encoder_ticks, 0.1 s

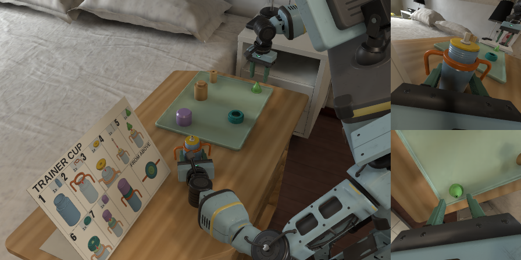R joints 99 91 -87 113 84 -77 -43, 373 -501 75, 0 0 -100, 91 -42 1, 50. L joints 71 27 -68 80 133 -24 94, 564 -30 48, 28 -94 -18, -96 -29 0, 59. Torso joints 409. Base. Camera 383 963 996, 13 -76 -64, -99 -17 0
3171,3086,1062,3332,3009,1176,1562,50,2854,2351,1273,2962,3564,1770,3115,59,409,0,0,2048

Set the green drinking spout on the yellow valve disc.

3168,3083,1060,3329,3006,1182,1563,50,2854,2350,1273,2960,3564,1770,3114,49,409,0,0,2048
